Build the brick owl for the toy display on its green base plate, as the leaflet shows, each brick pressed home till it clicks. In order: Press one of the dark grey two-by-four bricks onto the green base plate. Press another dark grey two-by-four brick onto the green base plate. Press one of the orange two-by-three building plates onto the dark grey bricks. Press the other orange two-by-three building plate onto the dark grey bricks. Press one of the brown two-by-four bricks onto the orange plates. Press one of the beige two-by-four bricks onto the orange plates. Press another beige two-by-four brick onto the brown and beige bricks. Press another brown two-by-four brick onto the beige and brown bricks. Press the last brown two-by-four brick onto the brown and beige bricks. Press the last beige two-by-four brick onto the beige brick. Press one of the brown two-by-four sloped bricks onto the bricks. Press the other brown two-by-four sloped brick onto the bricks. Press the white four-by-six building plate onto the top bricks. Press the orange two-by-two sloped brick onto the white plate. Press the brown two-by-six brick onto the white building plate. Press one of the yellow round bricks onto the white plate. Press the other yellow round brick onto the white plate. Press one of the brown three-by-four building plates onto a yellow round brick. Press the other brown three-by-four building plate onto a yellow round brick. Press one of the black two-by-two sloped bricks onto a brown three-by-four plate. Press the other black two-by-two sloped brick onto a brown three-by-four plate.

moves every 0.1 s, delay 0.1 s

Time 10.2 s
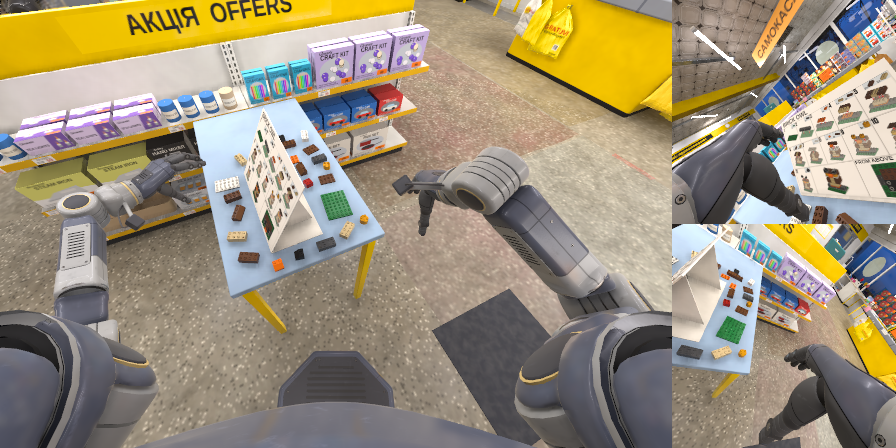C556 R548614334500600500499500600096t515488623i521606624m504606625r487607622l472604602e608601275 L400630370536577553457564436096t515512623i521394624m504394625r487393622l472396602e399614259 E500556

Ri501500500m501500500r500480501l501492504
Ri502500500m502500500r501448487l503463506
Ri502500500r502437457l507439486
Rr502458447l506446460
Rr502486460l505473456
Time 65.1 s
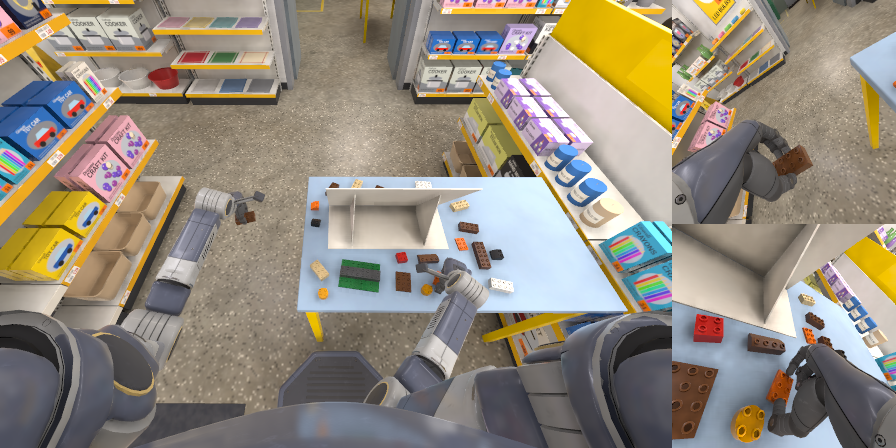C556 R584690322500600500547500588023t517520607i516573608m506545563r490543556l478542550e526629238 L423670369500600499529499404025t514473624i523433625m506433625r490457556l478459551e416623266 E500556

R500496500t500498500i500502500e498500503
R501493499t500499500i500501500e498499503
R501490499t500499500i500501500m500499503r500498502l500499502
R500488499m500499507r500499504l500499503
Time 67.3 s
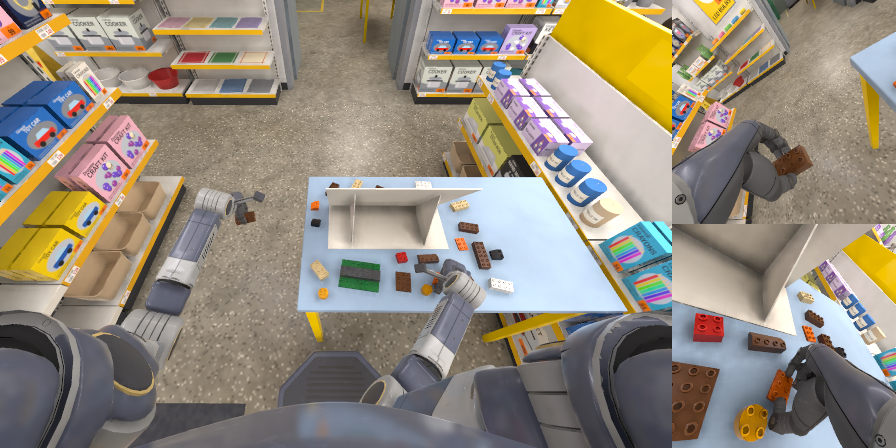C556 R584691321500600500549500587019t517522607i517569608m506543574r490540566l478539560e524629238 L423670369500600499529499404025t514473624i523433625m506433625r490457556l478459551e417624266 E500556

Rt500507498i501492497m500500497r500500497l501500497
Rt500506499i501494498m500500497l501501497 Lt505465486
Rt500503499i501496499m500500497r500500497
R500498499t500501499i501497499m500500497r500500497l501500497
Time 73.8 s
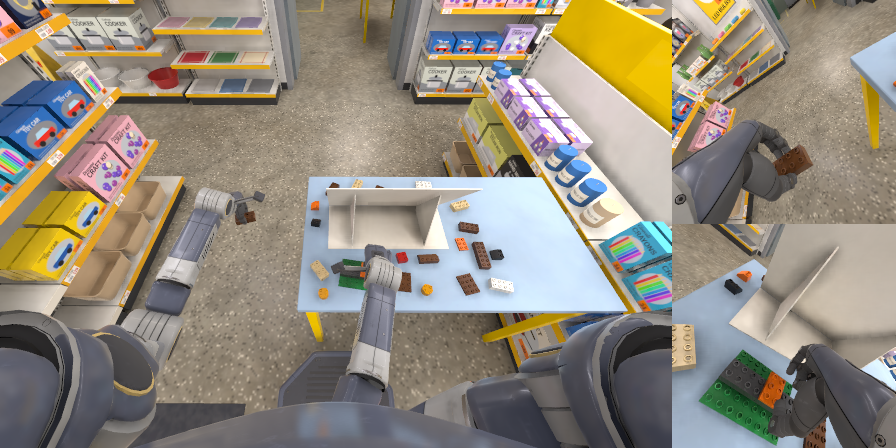C556 R528678328500600500512500599024t516519606i516574607m506543574r490540566l478539559e505615228 L423670369500600499529499404025t514473624i523433625m506433625r490457556l478459551e417624266 E500556

R547498511500498500500e529526516
R555501507501498500500e534527515
R557501499501498500500e536524510
R557500491500498500500e533518506
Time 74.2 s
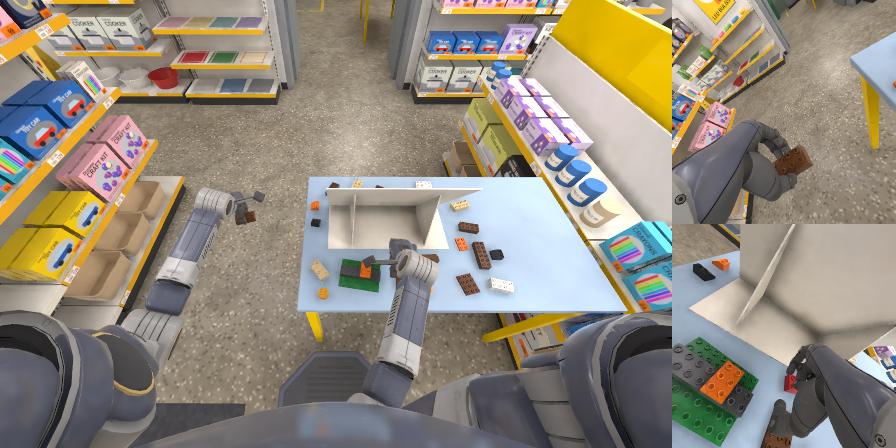C556 R551678330500600500509500600024t516519606i516574607m506543574r490540566l478539559e519626233 L423670369500600499529499404025t514473624i523433625m506433625r490457556l478459551e416623266 E500556

R556499487500498501500e530514506
R556499494500498501500e538515509
R556500504500498500500
R553500517500498500500
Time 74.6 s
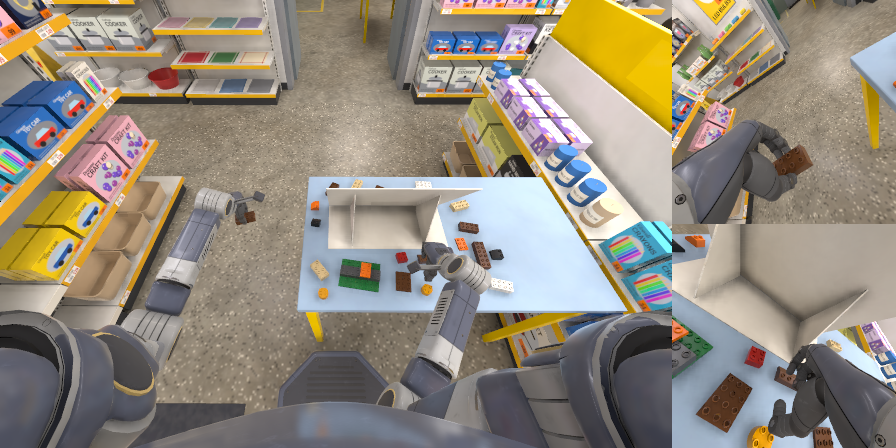C556 R572678329500600500506500600024t516519606i516574607m506543574r490540566l478539559e531631236 L423670369500600499529499404025t514473624i523433625m506433625r490457556l478459551e417624266 E500556

R549500527500498500500
R547500532500498500500
R545500534501498500500
R542500534501498500500
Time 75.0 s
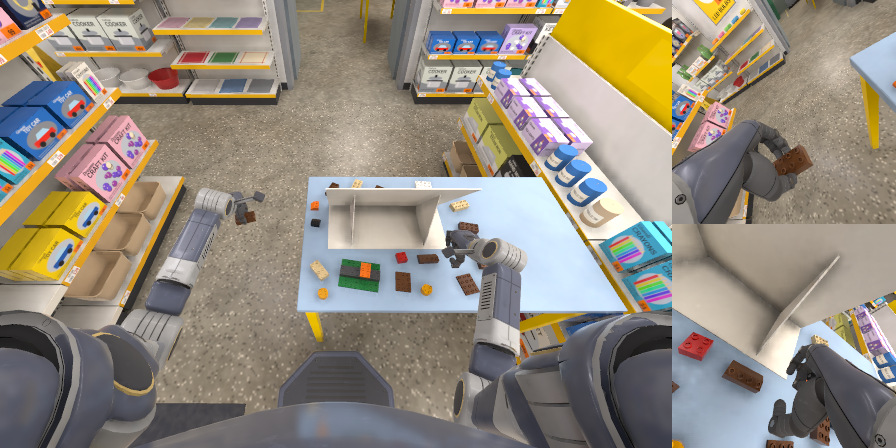C556 R596679343499600499502501600024t516519606i516574607m506543574r490540566l478539559e574632244 L423670369500600499529499404025t514473624i523433625m506433625r490457556l478459551e416624266 E500556

R538500532501498500500
R528503525
R518506516
R508505507
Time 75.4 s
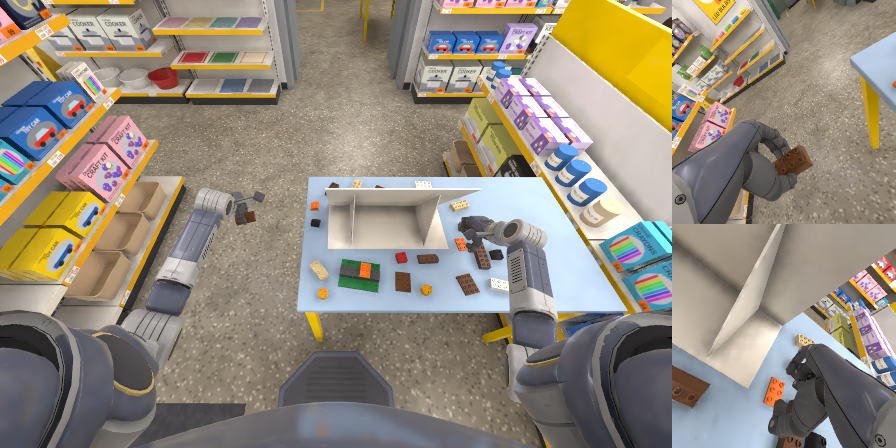C556 R609680354499600499500501600024t516519606i516574607m506543574r490540566l478539559e589625254 L423670368500600499529499404025t514473624i523433625m506433625r490457556l478459551e416624266 E500556

hold
R498499499501500500500
hold
R499500499
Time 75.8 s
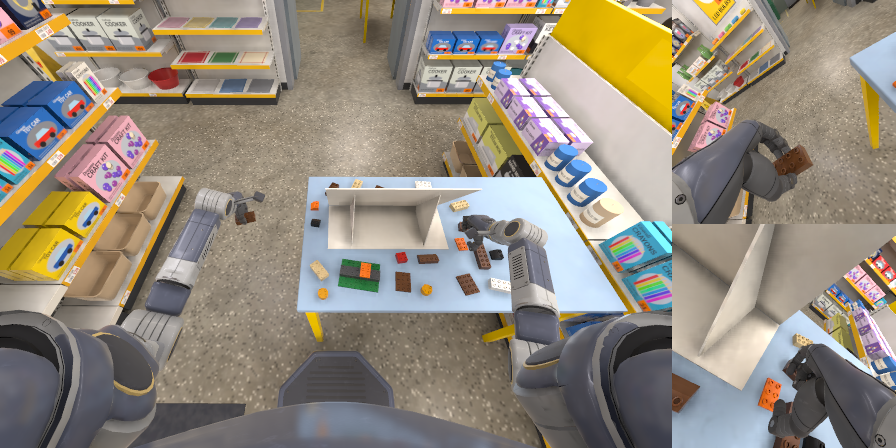C556 R610680355499600500500500600024t516519606i516574607m506543574r490540566l478539559e590625254 L423670369500600499529499404025t514473624i523433625m506433625r490457556l478459551e416624266 E500556

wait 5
R499499499
hold
hold
Lt504465486i499518494m499517493
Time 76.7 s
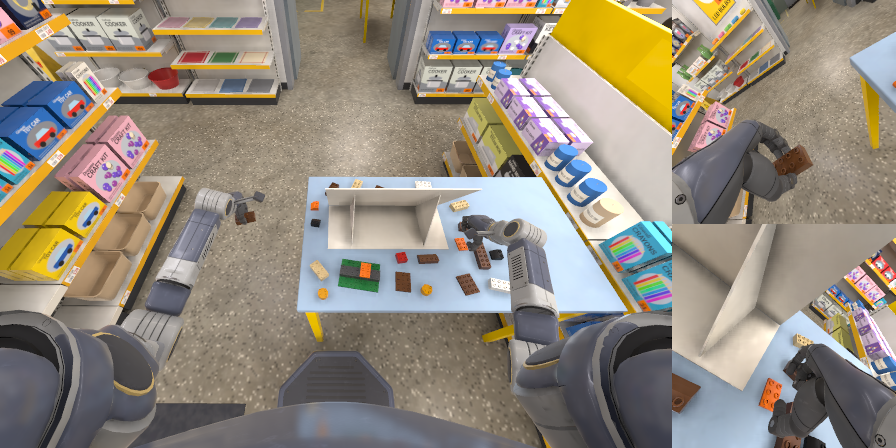C556 R610681354499600500500500600024t516519607i516574607m506543574r490540566l478539559e589625254 L423670369500600499529499404025t514473624i523433625m506433625r490457556l478459551e416624266 E500556

hold
R500500499500499500500
R501507498500497499500
R503514498500494499500
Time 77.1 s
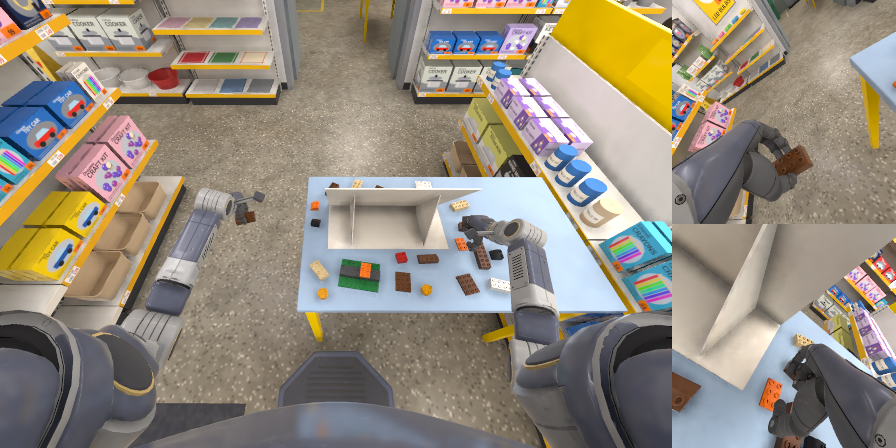C556 R610682354500600500498500600024t516519606i516574607m506543574r490540566l478539559e589625255 L423670369500600499529499404025t514473624i524433625m506433625r490457556l478459551e416624266 E500556

R503517498500494500500
R502517498500496500500
R501514499
R500509499500499499500t501503500i501496500
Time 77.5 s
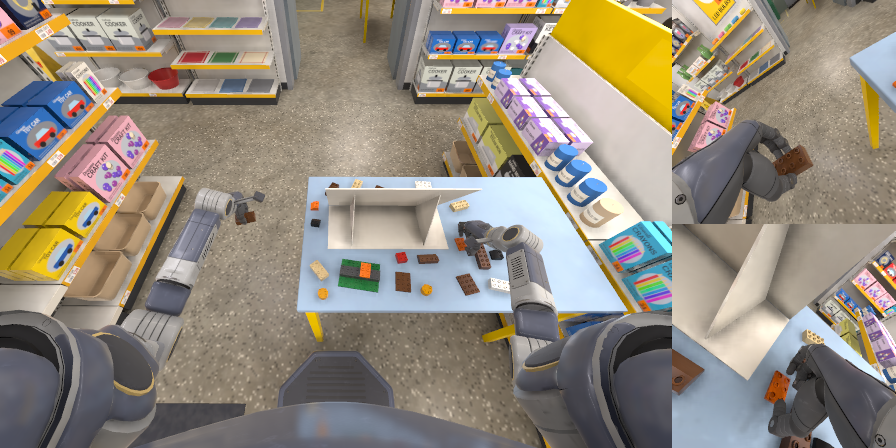C556 R611689354500600500492500600024t516519607i516574607m506543574r490540566l478539559e590624256 L423670369500600499529499404025t514473624i524433625m506433625r490457556l478459551e416624266 E500556

R500504499t501504500i501495500
R499501499
Rt500504500i500495500
Rt500500499i500499500
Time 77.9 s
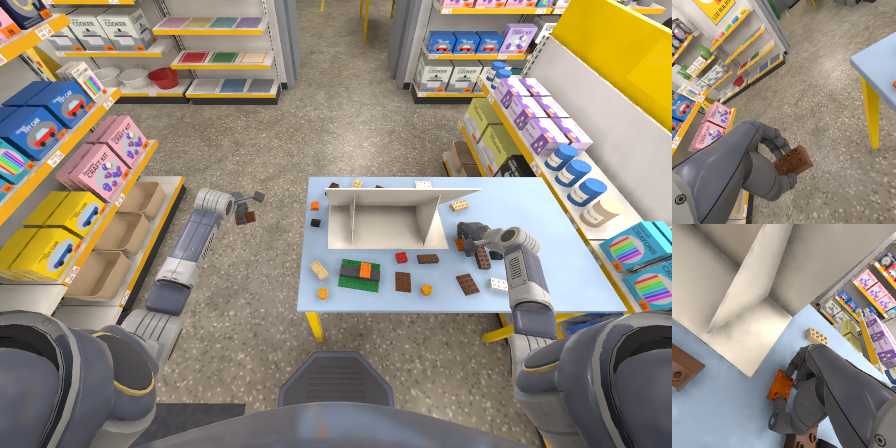C556 R611691354501600500491500600019t517522607i517570608m506543574r490540566l478539559e590624257 L423670369500600499529499404025t514473624i524433625m506433625r490457556l478459551e416624266 E500556

Rt500503498i501496498m500500499r500500499l501501499
Rt500506498i501494498m500500497r500500497l501501497
Rt500505499i501496498
Rt500504499m500500497r500500497
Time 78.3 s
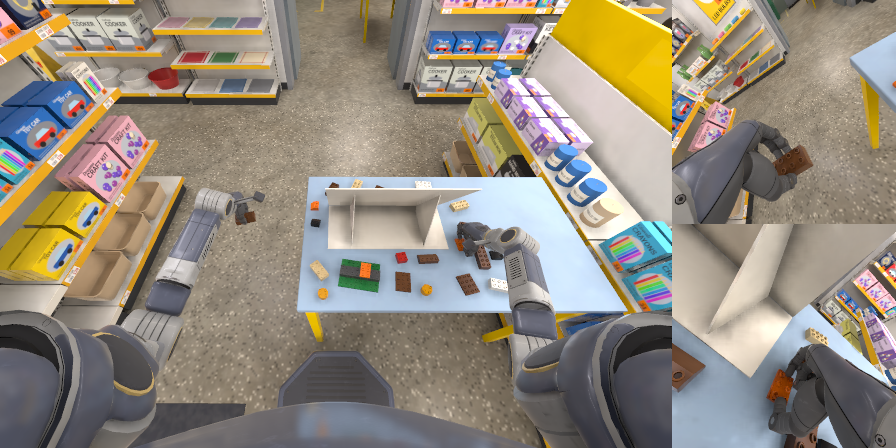C556 R611691354501600500491500600019t517522607i517570607m507543572r490540564l479540557e590624257 L423670369500600499529499404025t514473624i524433625m506433625r490457556l478459551e416624266 E500556

R500497499i501495498m500500497r500500497l500500498
R499486499m500500497l500500498
R496474498m500500497r500500497l500500498
R482470494500501500500m500500497r500500497l500501498e495505487
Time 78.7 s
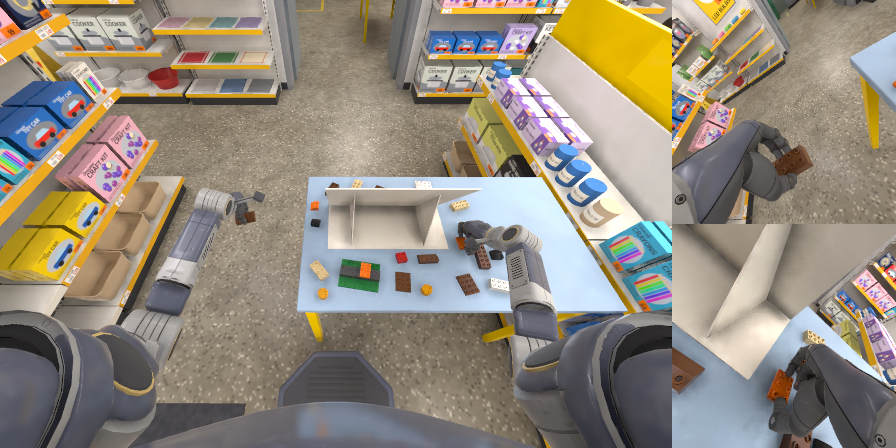C556 R610685354501600500491500600019t517522607i517570607m507543568r490540560l479540555e590625255 L423670369500600499529499404025t514473624i524433625m506433625r490457556l478459551e416624266 E500556

R465471489500502500500t500505498m500500497l500501498e485511482
R454476484500503500500t500506498i500493498m500500497r500501498l500501498
R450482479500503500500i501492497l500501498
R451489471500503500500t500508497m500501498r499501499
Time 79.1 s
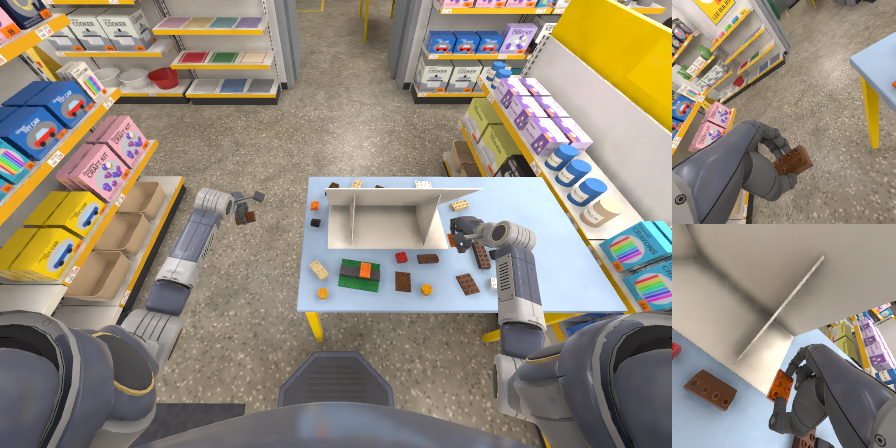C556 R592674347501600500495500600019t517523607i517570608m507543564r491541558l478541552e578631246 L423670369500600499529499404025t514473624i524433625m506433625r490457556l478459551e416624266 E500556

R454493465499503500500t501508497i502491496r499501499
R458495464499503500500m500501499 Lt505465486i497519494
R460498465500503501500r500501499e413496486
R456501472500503501500
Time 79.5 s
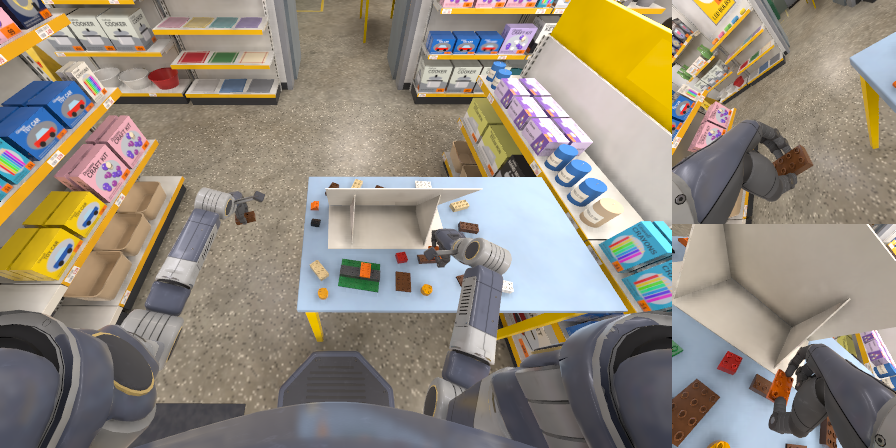C556 R573672332500600501501499600019t517523607i517570608m507545563r490542557l478542551e543634237 L423670369500600499529499404025t515473624i524433625m506433625r490457556l478459551e416624266 E500556

R448502483499503500500
R445502497499503499500
R444502508499502500500e476489493
R444503509499503500500e475488496
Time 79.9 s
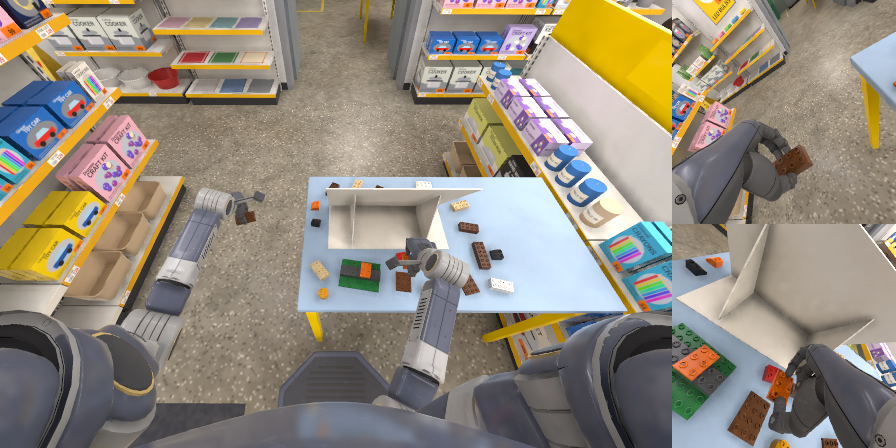C556 R549673330500600500505500600019t517523607i517570607m507545563r490542556l478542551e523628232 L423670369500600499529499404025t515473624i523433625m505433625r490457556l478459551e417624266 E500556

R444504504500503500500e470483494
R445505497500503501500
R449506491500503500500
R459505489501502500500
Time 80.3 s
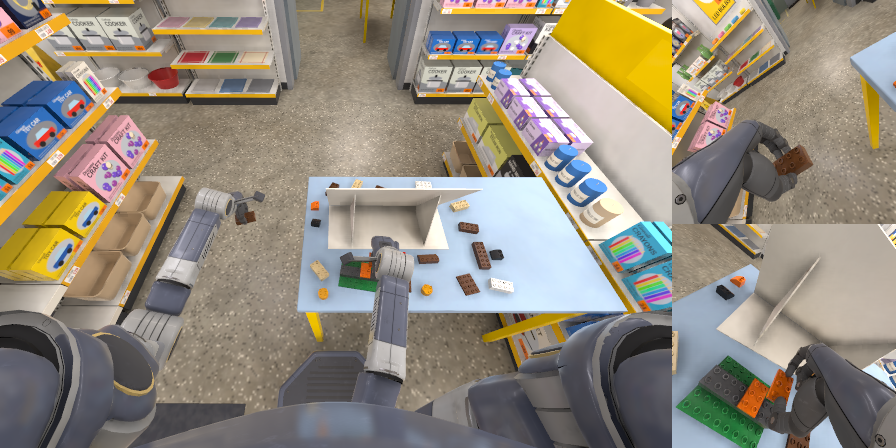C556 R525675329500600499511501599019t517523607i517570608m507545563r490542556l478542551e510619227 L423670369500600499529499404025t515473624i523433625m505433625r490457556l478459551e417624266 E500556

R471504491501502500500
R485503494
hold
hold
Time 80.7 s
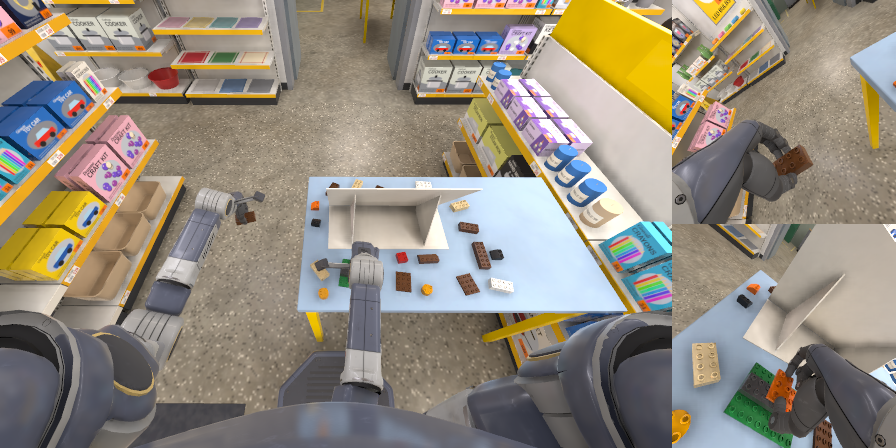C556 R517676327500600500513500599019t517523607i517570607m507545563r490542556l478542551e506614224 L423670369500600499529499404025t515473624i523433625m505433625r490457556l478459551e417624266 E500556

hold
hold
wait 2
R503500499
hold
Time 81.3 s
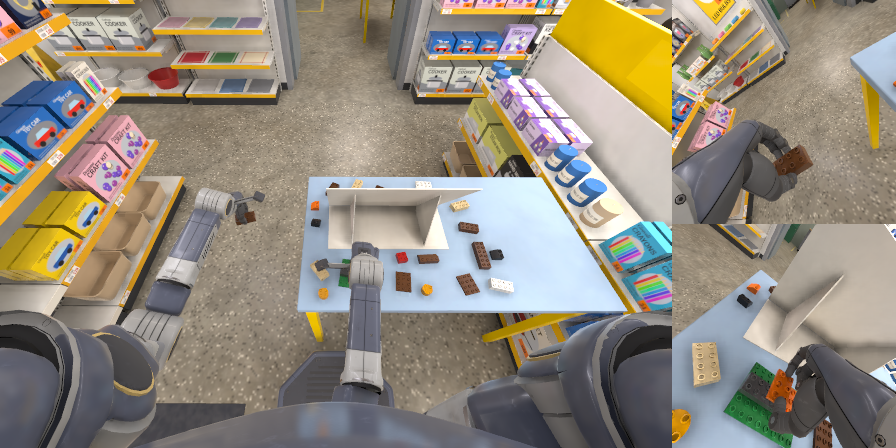C556 R517676327500600500512500599019t517523607i517570607m507545563r490542556l478542551e506614224 L423670369500600499529499404025t515473624i523433625m505433625r490457556l478459551e417624266 E500556

hold
hold
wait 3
R499507501500501501500
R498515503500502501500
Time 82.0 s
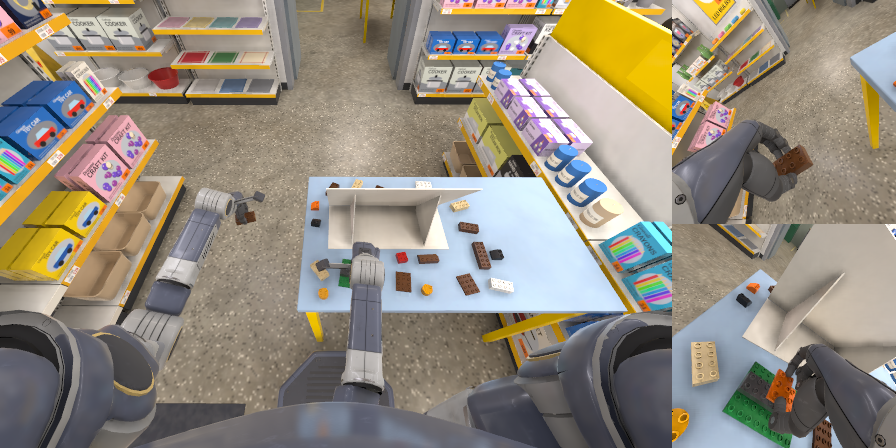C556 R517676327500600500512500599019t517523607i517570607m507545563r490542556l478542551e506614224 L423670369500600499529499404025t515473624i523433625m505433625r490457556l478459551e417624266 E500556

R499516502
R501512500
R502507498
R503502498500500500500
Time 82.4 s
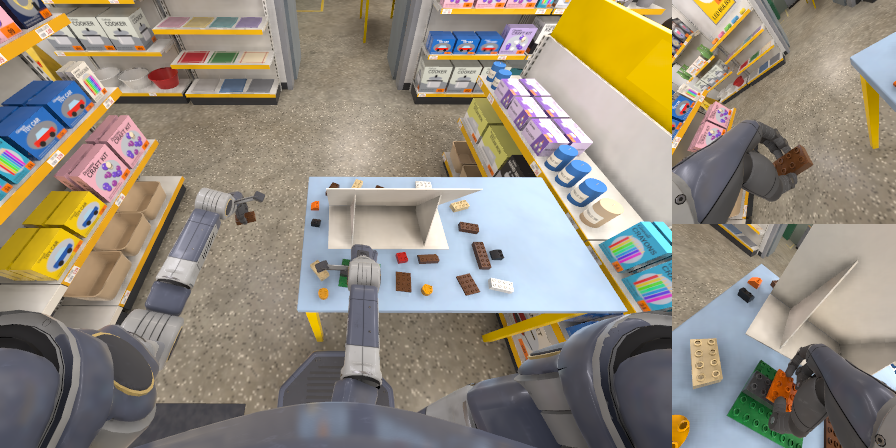C556 R517683328500600500514500599019t517523607i517570607m507545563r490542556l478542551e507615226 L423670369500600499529499404025t515473624i523433625m505433625r490457556l478459551e417624266 E500556

R503501499
R502502500
hold
R501501500
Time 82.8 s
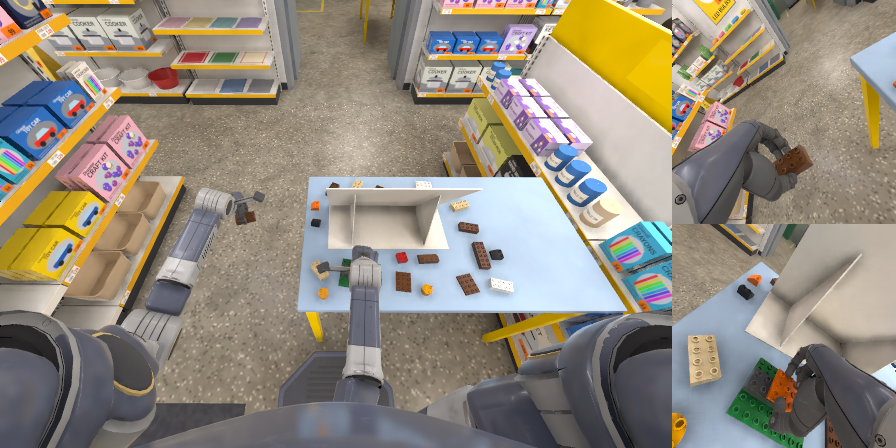C556 R517683328500600500514500599019t517523607i517570607m507545563r490542556l478542551e507616227 L423670369500600499529499404025t515473624i523433625m505433625r490457556l478459551e417624266 E500556

R501501499
R501501497
R501503497
R501506498
R501509498 Lt503465486i497520493
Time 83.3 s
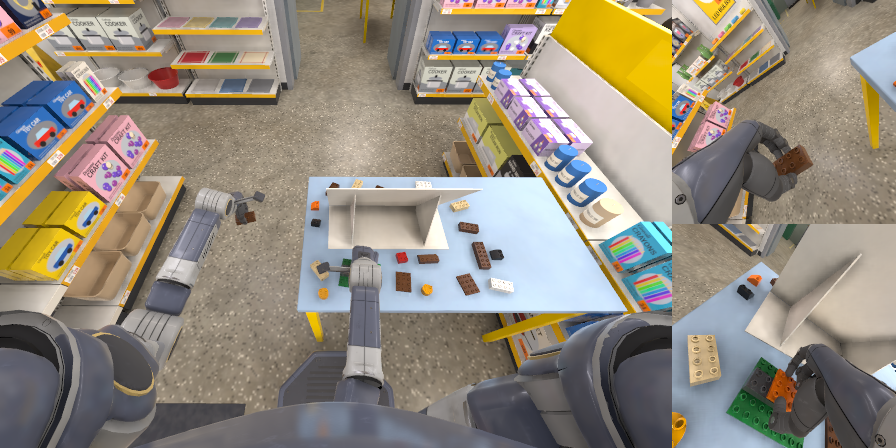C556 R517684328500600500514500599019t517523606i517570607m507545563r490542556l478542551e507616226 L423670369500600499529499404025t515473624i523433625m505433625r490457556l478459551e417623266 E500556

R501511498499500500500e499501504
R500512498e499501504
R500514498498499500500e501502503
hold
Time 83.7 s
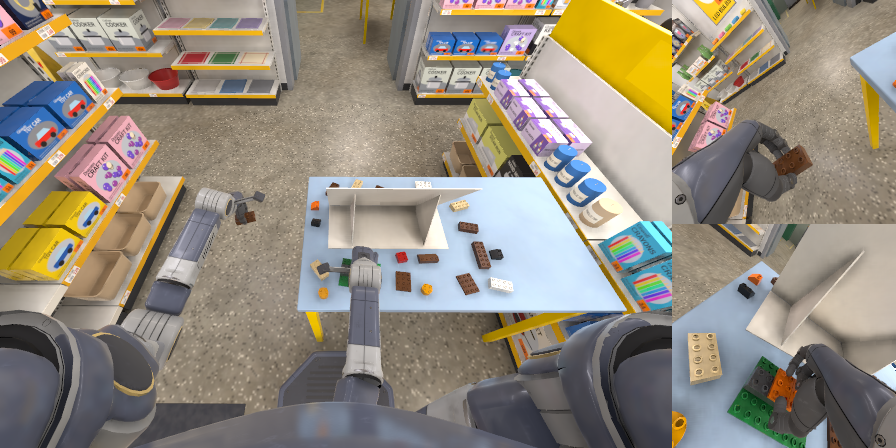C556 R517685329500600501514499599020t517523605i517571606m507545563r490542556l478542551e507616228 L423670369500600499529499404025t514473624i522433625m505433625r490457556l478459551e417623268 E500556

hold
R501510498t500506499i501492499r500501499
R501506498499500500500t500502500i500497500r500501500
R501502499t500499500i500501500r500499500
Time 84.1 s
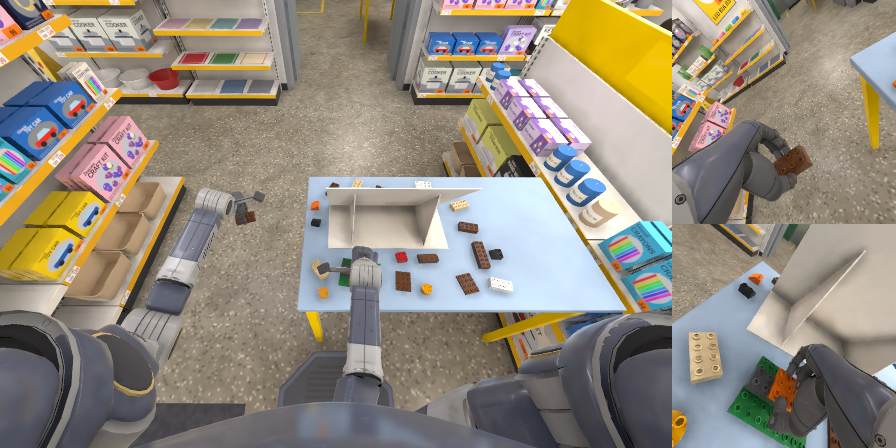C556 R517685329500600500513500599020t517523605i517571605m507545563r490543556l478542551e507616228 L423670369500600499529499404025t514473624i522433625m505433625r490457556l478459551e417624267 E500556

R501499499500501500500t500498500i500502500r500499500
R501498500
R501497499
R501496499t500499501i500501501m500499505r500499502l500499501
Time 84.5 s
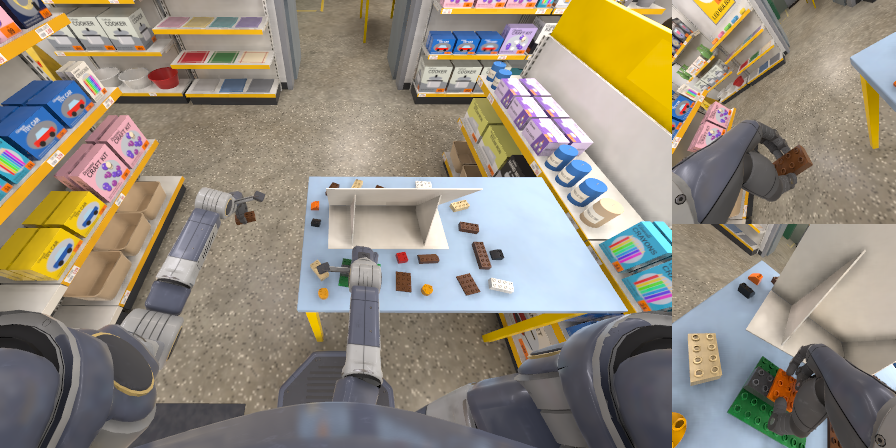C556 R517684328500600500514500599022t517521605i517573605m507545563r490542556l478542551e506615226 L423670369500600499529499404025t514473624i522433625m505433625r490457556l478459551e417623266 E500556

R501495498t500499501m500499507r500499506l501497503
R500494499t499499501i499501501m500499507l501498505
R500494499t499499501i499501501m500500506l500499503
R501495499m500500504r500500502l500500502
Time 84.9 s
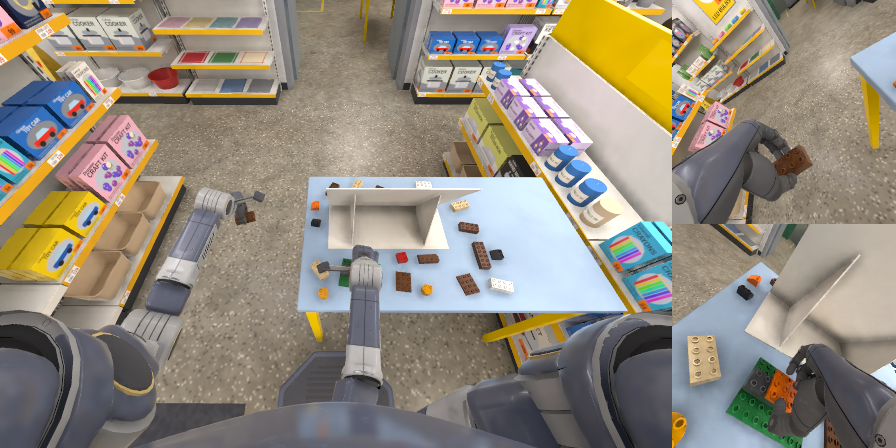C556 R517683328500600500514500599023t517520606i517573606m507543569r490540561l479539554e506615226 L423670369500600499529499404025t514473624i522433625m505433625r490457556l478459551e417624266 E500556

Rm500500503r500500502l500500502
Rr500500502
Rr500500502
Rr500500502l500500502
Re512510498
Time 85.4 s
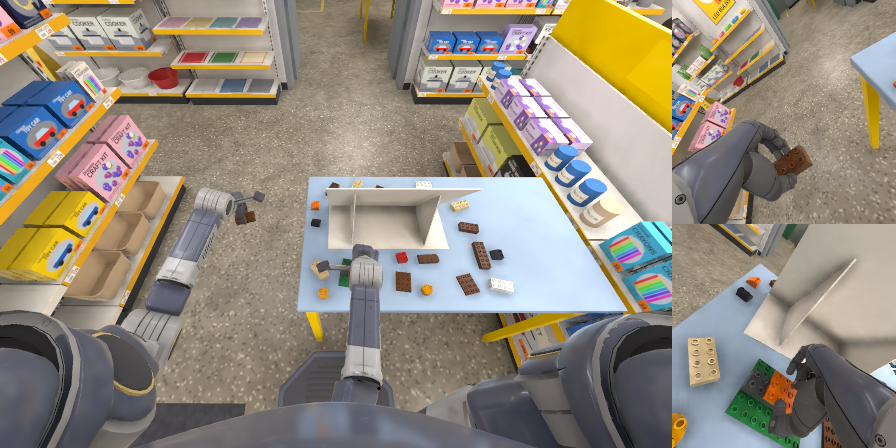C556 R517681328500600500514500599024t516520607i516574607m507543574r490541564l478539557e506615226 L423670369500600499529499404025t514473624i522433625m505433625r490457556l478459551e417624266 E500556

Re526519495
Re532522496
Rl501500501e534521498
Re535520501
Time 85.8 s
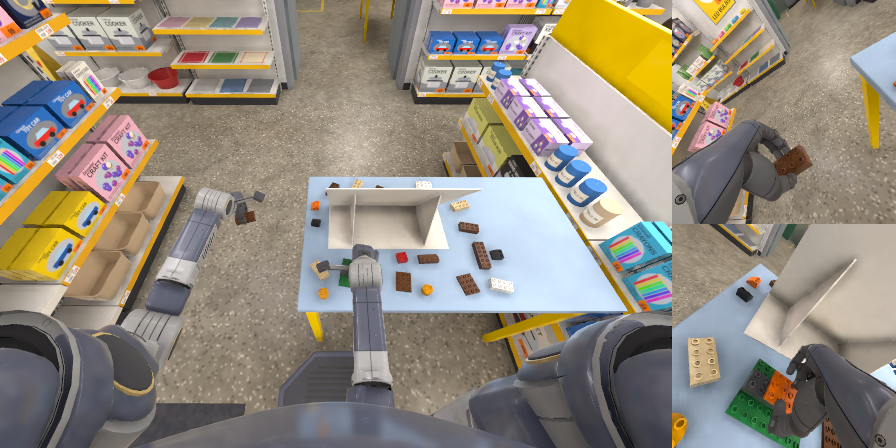C556 R517681328500600500514500599024t516520607i516574607m507543574r490541566l478539559e519623224 L423670369500600499529499404025t514473624i522433625m505433625r490457556l478459551e417623266 E500556

Re536518503
Re537516506 Lt502466486m501517493
Re537514508
Re536512510
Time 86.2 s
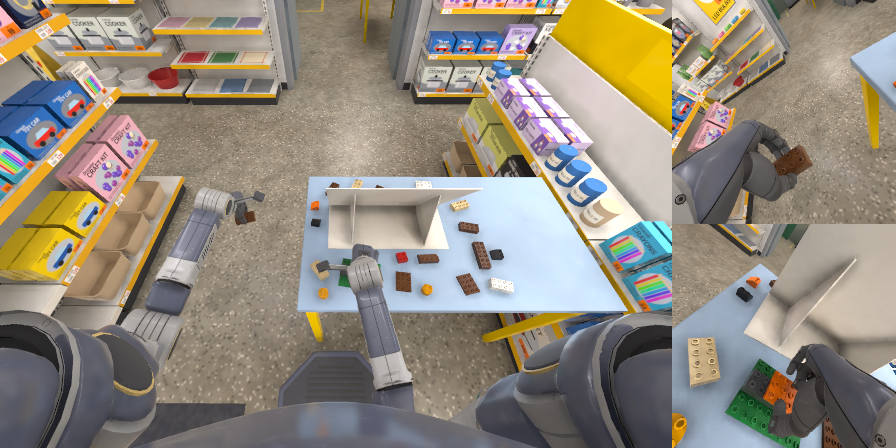C556 R517681328500600500514500599024t516520607i516574607m507543574r490541566l479539560e535631226 L423670369500600499529499404025t513473624i522433625m507433625r490457556l478459551e417623266 E500556

Re534510512
Re531507513
Re526505512 Lt506465486i499518493m498516493
Re521504511
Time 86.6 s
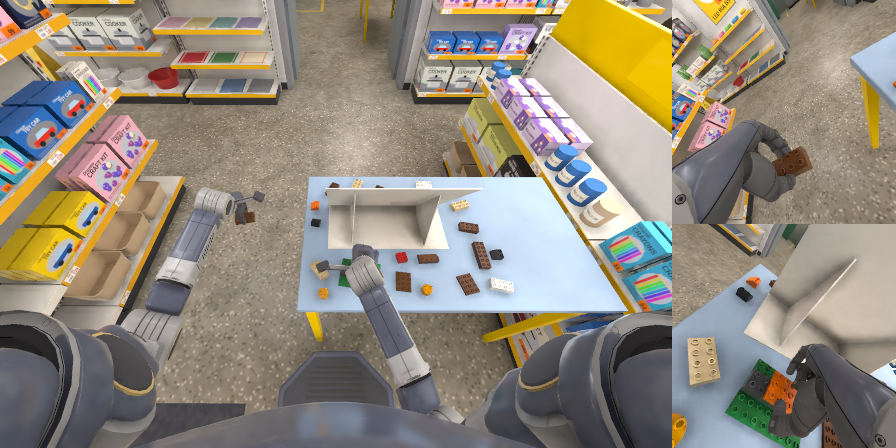C556 R517682328500600500514500599024t516520607i516574607m507543574r490541566l479539560e548634230 L423670369500600499529499404025t512473624i522434625m508433625r490457556l478459551e416624266 E500556

Re517503510
R500499500
Re510501507
Lt507465486
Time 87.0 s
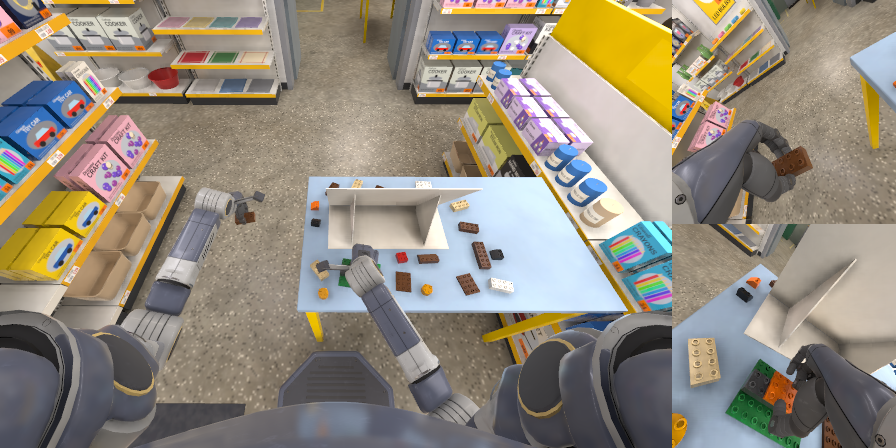C556 R517681328500600500515500599024t516520607i516574607m507543574r490541566l479539560e554635233 L423670369500600499529499404025t512473624i524434625m507432625r490457556l478459551e416623266 E500556

Re507500505
hold
hold
Re505501504
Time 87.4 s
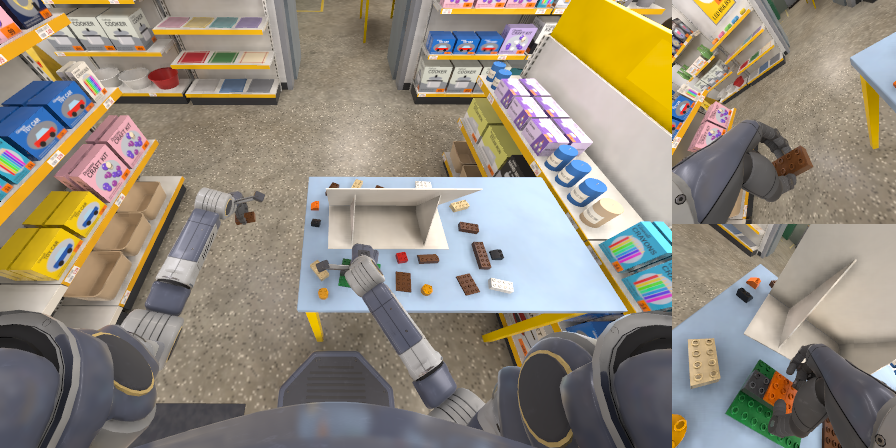C556 R517682328500600500514500599024t516520607i516574607m507543574r490541566l479539560e555635234 L423670369500600499529499404025t513474624i524434625m507433625r490457556l478459551e416624266 E500556

hold
hold
Lt507465486m499517493
Re504500503
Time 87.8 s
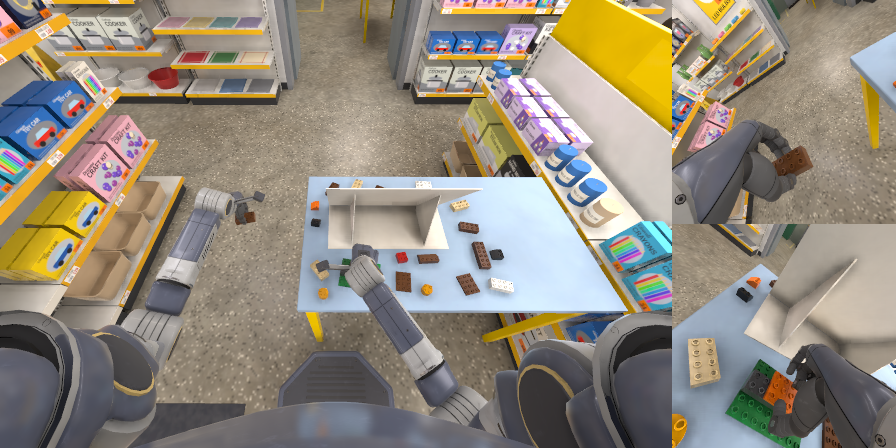C556 R517681328500600500514500599024t516520607i516574607m507543574r490541566l479539560e556635235 L423670369500600499529499404025t513474624i524434625m507433625r490457556l478459551e416624266 E500556

R500499499
hold
R502496498500499500500 L503499496500502500500
R506487495500497500500 L510499487500506500500
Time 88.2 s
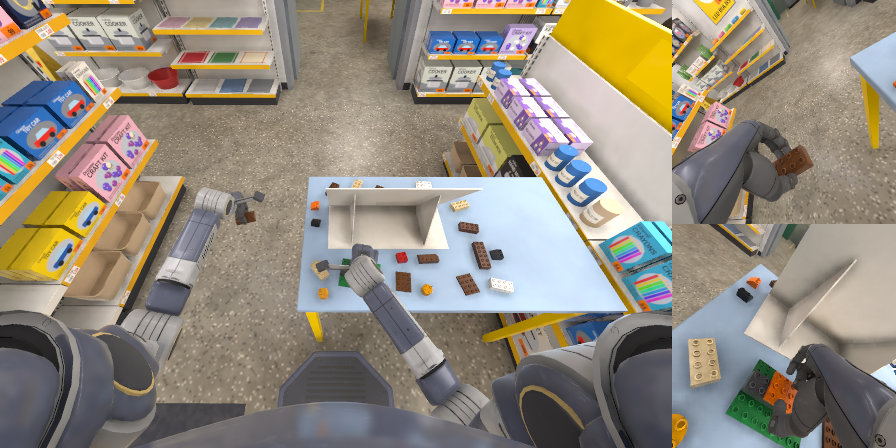C556 R517681328500600500514500599024t516520607i516574607m507543574r490541566l479539560e557635235 L423670369500600499528499404025t515474624i524434625m507433625r490457556l478459551e417624266 E500556

R513480489500493500500e506498486 L517498477500510500500
R523477481500486500500 L524498468500514500500
R531477474500481500500 L528498462500516500500
R536478471500479500500 L531498459500518500500
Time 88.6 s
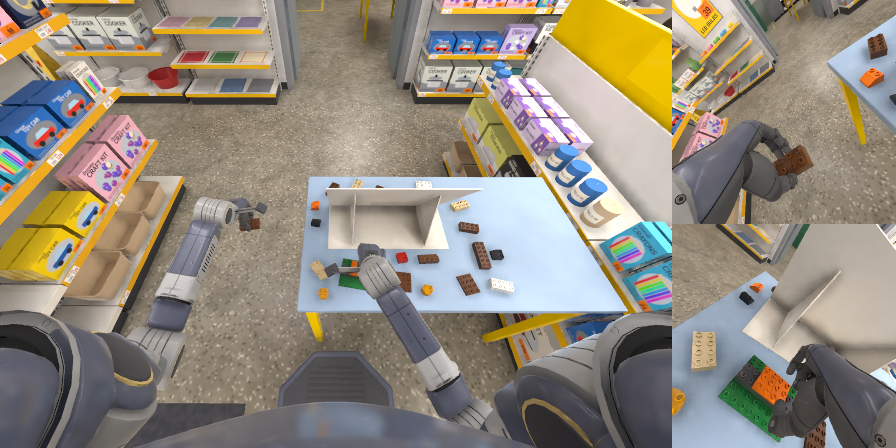C556 R525672322500600499498501600024t516520607i516574607m507543574r490541566l479539560e561632224 L431670357500600499511499401025t515474624i524434625m507433625r490457556l478459551e422629253 E500556

R535479472500479500500 L531498459500519500500e530513464
R531480476500481500500 L528498463500517500500e537510469
R528482478500482500500 L525499467500515500500
R525484479500484500500 L523499471500514500500
